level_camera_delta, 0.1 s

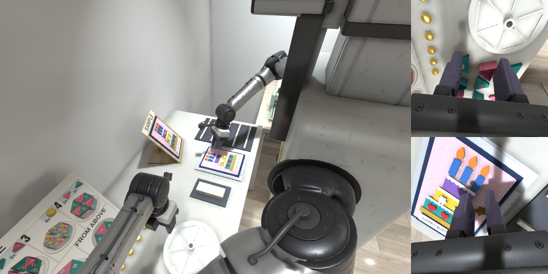R 29 705 722, -25 93 -27, -36 16 92, 18. L -147 579 271, 0 100 0, 94 0 -34, 44. Base. Camera 763, -2 67 74, 100 4 0

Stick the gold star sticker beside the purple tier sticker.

R498500479507539481482 L500500500 B500500500
